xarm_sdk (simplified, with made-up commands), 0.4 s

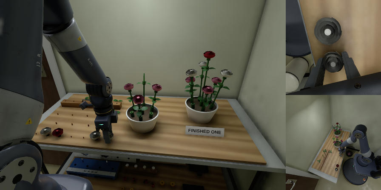R 368 -103 34, 0 0 -100, 100 0 0, 36. Base. Camera -108 -255 477, 88 1 -48, -1 -100 -4
arm.set_servo_cartesian([368.2, -103.1, 33.7, 179.9, -0.2, 90.0])
arm.set_gripper_position(277)
base.move(0.0, 0.0, 0.0)

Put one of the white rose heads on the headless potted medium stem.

arm.set_servo_cartesian([368.7, -103.0, 56.3, 179.8, -0.2, 90.0])
arm.set_gripper_position(245)
base.move(-0.1, 0.1, 0.0)
